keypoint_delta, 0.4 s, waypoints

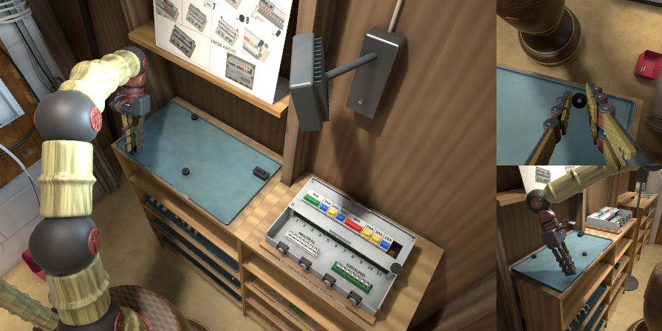R -383 869 761, -14 92 -36, -93 0 36, 22. Base. Camera 919, -1 79 61, 100 1 0

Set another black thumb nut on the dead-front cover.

R614467401536509538542512514 B500500500
